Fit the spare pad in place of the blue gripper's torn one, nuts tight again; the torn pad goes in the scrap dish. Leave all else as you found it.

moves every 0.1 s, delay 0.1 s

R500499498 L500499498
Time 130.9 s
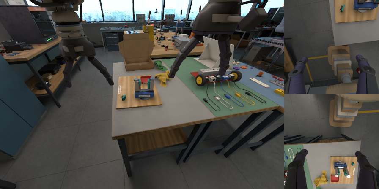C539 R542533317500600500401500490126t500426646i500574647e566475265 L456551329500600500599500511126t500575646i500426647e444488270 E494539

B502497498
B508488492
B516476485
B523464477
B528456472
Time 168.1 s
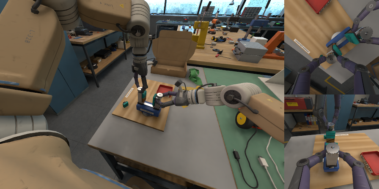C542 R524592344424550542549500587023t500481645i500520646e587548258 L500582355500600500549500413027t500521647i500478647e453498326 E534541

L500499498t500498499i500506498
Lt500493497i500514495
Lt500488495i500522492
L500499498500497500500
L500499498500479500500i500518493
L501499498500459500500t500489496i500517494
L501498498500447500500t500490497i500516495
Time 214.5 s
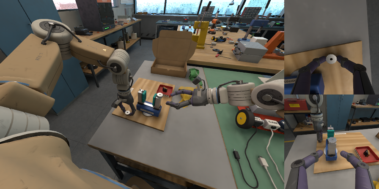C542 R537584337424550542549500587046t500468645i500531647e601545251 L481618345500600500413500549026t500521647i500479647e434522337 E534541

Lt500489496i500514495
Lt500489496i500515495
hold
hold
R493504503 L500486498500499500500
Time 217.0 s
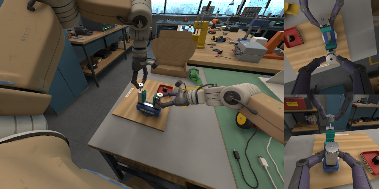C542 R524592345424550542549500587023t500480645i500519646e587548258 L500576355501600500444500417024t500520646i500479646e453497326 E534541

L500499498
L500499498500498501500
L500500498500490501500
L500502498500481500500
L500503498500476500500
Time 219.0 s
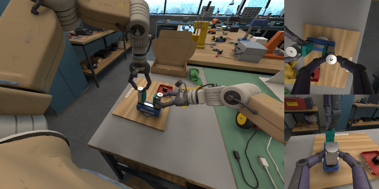C542 R524592345424550542549500587023t500480645i500519646e587548258 L500582355500600500412500547024t500519646i500479646e453499327 E534541

L500499498501558500500
L500499498500558500500e502502501
L500499498500557500500
L500499498500557500500e504502501
L500499498500557500500e503504502
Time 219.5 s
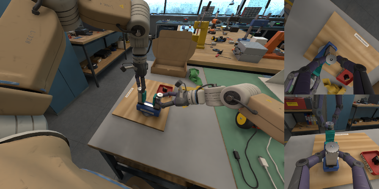C542 R524592345424550542549500587023t500480645i500519646e587548258 L500583355500600500484500599024t500520646i500479646e453499327 E534541

L500499498500557500500
L500499498501557500500e503503501
L500499498501557500500
L499499499500558500500e503503502
L499499499500557500500
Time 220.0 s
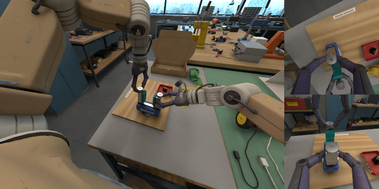C542 R524592345424550542549500587023t500480645i500519646e587548258 L500583355500600499583500556024t500520646i500479646e453499327 E534541

L500499498500558500500e503502501
L500499498501557500500
L500499499501556500500e503503502
L499499498500557500500
L499499498500557500500e503502501
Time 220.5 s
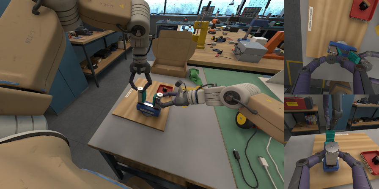C542 R524592345424550542549500587023t500480645i500519646e587548258 L500583355500600500595500469024t500520646i500479646e453499327 E534541

L500499498500558500500
L500499498500558500500e503502501
L500498498500554500500t500492498i500511497
L500498499500534500500t500497499i500504499
Lt500501500i500499500
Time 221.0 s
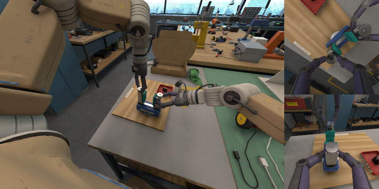C542 R524592345424550542549500587023t500480645i500519646e587548258 L500583355500600500534500406025t500520646i500479646e454498326 E534541

L500498498500503500500t500503500i500497500
Lt500505500i500495500
Lt500506500i500494500
Li500496500
hold
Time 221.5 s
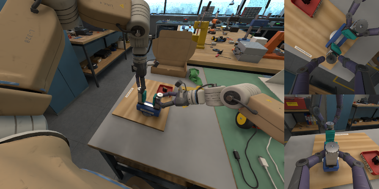C542 R524592345424550542549500587023t500480645i500519646e587548258 L500582355500600500531500405038t500527646i500473647e454498326 E534541

L500499498501496500500
L500498498501477500500
L500497498500456500500
L500497498500444500500
L500497499500443500500
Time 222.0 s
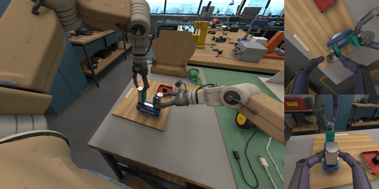C542 R524592345424550542549500587023t500480645i500519646e587548258 L500582355500600500581500441039t500528646i500473647e453500328 E534541

L500498498500442500500e503506504
L500498498500443500500
L500498498500443500500e504501500
L500498498500442500500
L500498498501443500500e504499499
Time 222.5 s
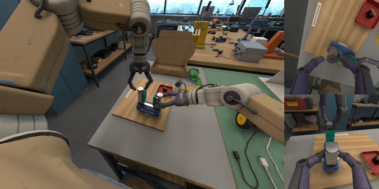C542 R524592345424550542549500587023t500480645i500519646e587548258 L500582355500600500592500539039t500528646i500473647e453501329 E534541

L500499498500443500500
L500498498500443500500e504500500
L500499498500443500500
L500498498500442500500e505499499
L500499498500443500500
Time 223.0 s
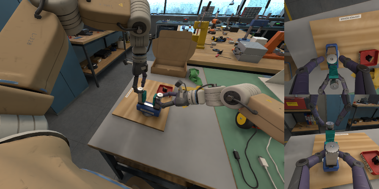C542 R524592345424550542549500587023t500480645i500519646e587548258 L500582355500600500525500597039t500528646i500473647e452501329 E534541

L500498498500443500500e505500499
L500499498500442500500
L500498498500444500500e504500500
L500498499500443500500
L500498498500443500500e504500500
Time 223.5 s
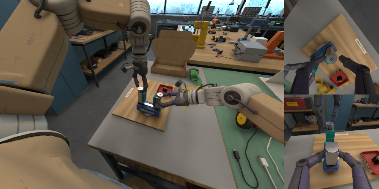C542 R524592345424550542549500587023t500480645i500519646e587548258 L500582355500600500423500564039t500528646i500473647e453501329 E534541

L500499498500443500500e504500499
L500498498500443500500e504499499
L500498498500444500500
L500498498500444500500e503502501
L500499498500443500500e504501500
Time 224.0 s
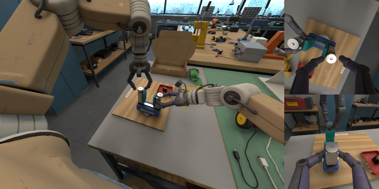C542 R524592345424550542549500587023t500480645i500519646e587548258 L500582355500600500402500478039t500528646i500473647e453501329 E534541

L500499498501442500500e504500499
L500500498501443500500e503502501
L500500499500444500500
L500500499500446500500t500494500i500505500
L500500498500465500500
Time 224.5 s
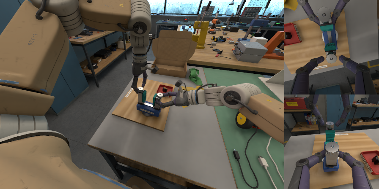C542 R524592345424550542549500587023t500480645i500519646e587548258 L500582356500600500466500406037t500527646i500473647e453503330 E534541

L499500498t500494500i500505500
L500500498t500494500i500505500
L500500498t500499500i500505500
Li500502500
Lt500495498i500505498
Lt500490497i500510497
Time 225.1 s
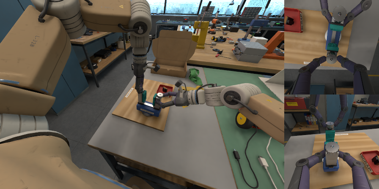C542 R524592345424550542549500587023t500480645i500519646e587548258 L500583355500600500478500402025t500521646i500479646e452504330 E534541

Lt500488496i500514495
L500499498500504500500t500487495i500517494
L500499498500522500500t500485494i500520492e503496497
L500499498500543500500
L500498498500555500500
L500499498500558500500t500486495
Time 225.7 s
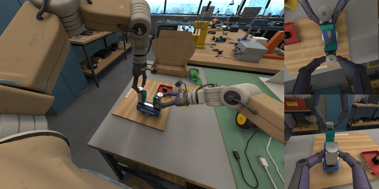C542 R524592345424550542549500587023t500480645i500519646e587548258 L500583355500600500433500426023t500520646i500480646e453502329 E534541

L500499498500556500500e505492494
L500499498500557500500
L500498498500558500500e504497498
L500499498500558500500
L500499498500556500500e503502501
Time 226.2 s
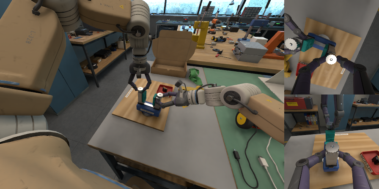C542 R524592345424550542549500587023t500480645i500519646e587548258 L500583356500600500402500517023t500519646i500480646e453499327 E534541

L500498497500558500500e503503501
L500499498500557500500
L500499498500557500500e503504502
Rt500534481i500451465 L499498497501557500500
L499499498500557500500e503502501
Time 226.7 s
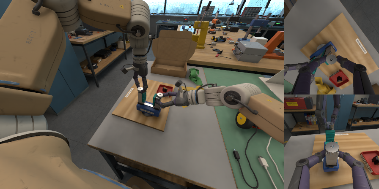C542 R524592344424550542549500587023t500480645i500519646e587548258 L500583355500600500474500596023t500520646i500480646e453499327 E534541

L499499498500558501500e505502501
L499499498500557501500
L499499498501557500500e503501500
L499499498501557500500e502503501
L499499498500558500500
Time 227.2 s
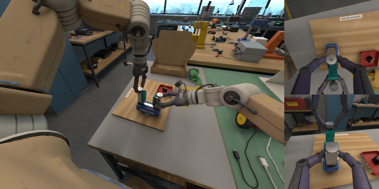C542 R524592345424550542549500587023t500480645i500519646e586548258 L500583355500600500561500580023t500520646i500480646e453499327 E534541

L499499499500557500500e504502501
L499498499500557500500e503504503
L499499499500557500500
L499499499501558500500e504501501
L499498499501557500500
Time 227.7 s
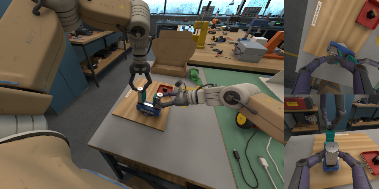C542 R524592345424550542549500587023t500480645i500519646e586548258 L500583355500600500598500480023t500520646i500480646e453499327 E534541

L499498499500557500500e503504502
L500498499500558500500
L500498499500557500500
L500498499501554500500t500489496i500515494
L500497498501535500500t500496499i500505499
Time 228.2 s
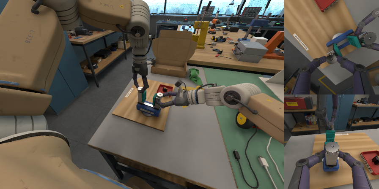C542 R524592345424550542549500587023t500480645i500519646e587548258 L500583355500600500544500410023t500520646i500480646e454497326 E534541

L500497498500509500500t500501500i500499500
L500497499500480500500t500503500i500497500
L500496499500456500500t500505500i500495500
L500497498500445500500t500506500i500494500
L500497498500444500500t500505500i500496500
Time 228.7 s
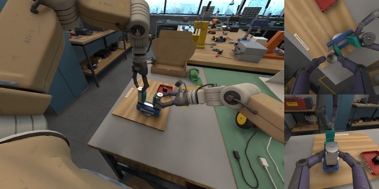C542 R524592345424550542549500587023t500480645i500519646e587548258 L500582355500600500575500434034t500526646i500475646e453499327 E534541

L500498498500443500500t500502500
L500498498500443500500
L500498498500442500500e504503502
L500499498500442501500
L501498498500444501500e505499499
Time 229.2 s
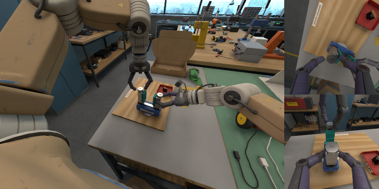C542 R524592345424550542549500587023t500480645i500519646e587548258 L500582355500600500595500531038t500528646i500473646e453502329 E534541

L501499498500444500500
L500498498501444500500e502499499
L500499498501442500500
L500498498500443500500e504500499
L500499498500443500500
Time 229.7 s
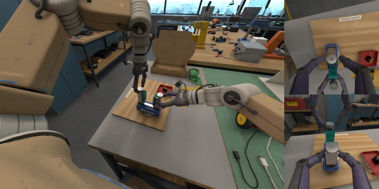C542 R524592345424550542549500587023t500480645i500519646e587548258 L500582355500600500524500597038t500528646i500473646e453502329 E534541

L500498498500442500500e503499499
L500498498500443500500
L500498498500442500500e503499499
L500499498500442500500
L500498498500443500500e503501500
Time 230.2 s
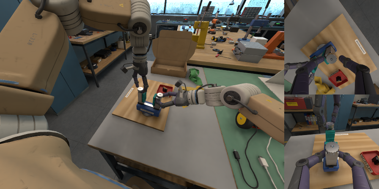C542 R524592345424550542549500587023t500480645i500519646e587548258 L500582355500600500430500571038t500528646i500473646e453501329 E534541

L500499498500442500500e503501500
L500498498501443500500e503499499
L500498498501442500500e503499499
L500498498500443500500
L500499498500443500500e503502501
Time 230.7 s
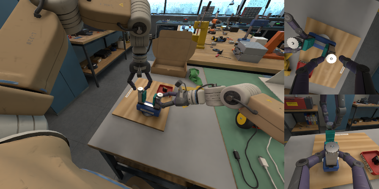C542 R524592345424550542549500587023t500480645i500519646e587548258 L500582355500600500406500466038t500528646i500473646e453501329 E534541

L500500498500442500500e503501500
L500499498500444500500
L500500498500442500500e502505503
L500500498501447499500t500494500i500505500e502503502
L500500498501464500500
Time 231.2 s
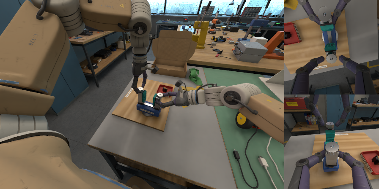C542 R524592345424550542549500587023t500480645i500519646e587548258 L500582355500600500468500405036t500527646i500474646e453502329 E534541

L500500498t500494500
Lt500494500i500505500
L500500498t500499500i500505500
Lt500498499i500501500
Lt500493497i500508497
Lt500487495i500515494
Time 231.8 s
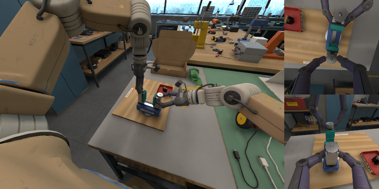C542 R524592345424550542549500587023t500480645i500519646e587548258 L500583355500600500480500402025t500520646i500479646e453502330 E534541

Lt500484494i500521492
L500498498500504500500
L500498499500523500500
L500499499500543500500t500486495
L500499498500555500500e505492495
L500498498500558500500
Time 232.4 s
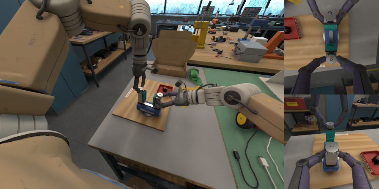C542 R524592345424550542549500587023t500480645i500519646e587548258 L500583355500600500442500418023t500520646i500479646e453501328 E534541

L500499498500557500500
L500499498500558500500
L500499498500557500500e504503501
L500498498500558500500
L500498498500557500500e504503502
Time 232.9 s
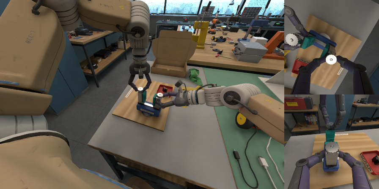C542 R524592345424550542549500587023t500480645i500519646e587548258 L500583356500600500401500516023t500519646i500479646e453499327 E534541

L500499497500559500500
L500499497500557500500e504503502
L500498497500558501500
L500499498500557501500e504503501
L500499498500557500500
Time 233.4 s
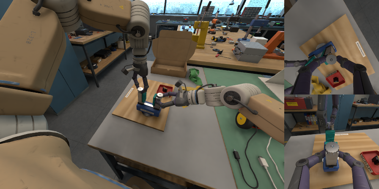C542 R524592344424550542549500587023t500480645i500519646e587548258 L500583355500600500465500593023t500520646i500480646e453499327 E534541

L499499498500557500500e502503501
L499498498501557500500
L499499498500558500500e503502501
L499499498500557500500e503504503
L499499498500558500500
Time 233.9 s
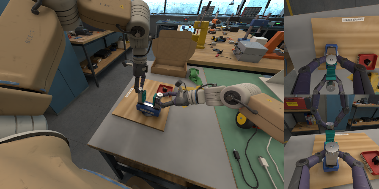C542 R524592345424550542549500587023t500480645i500519646e586548258 L500583355500600500554500584023t500520646i500480646e453499327 E534541

L499499498501557500500e503502501
L499498498501557500500
L499499499500557500500e504503502
L499499499500558501500
L500499499500557500500e504503501
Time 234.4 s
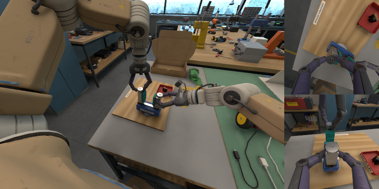C542 R524592345424550542549500587023t500480645i500519646e586548258 L500583355500600500600500499023t500520646i500480646e453499327 E534541

L500498499500558500500e503504502
L500498499500559500500
L500498499501557500500
L500498498501554500500t500489496i500515495
L500497498500534500500t500496499i500505499
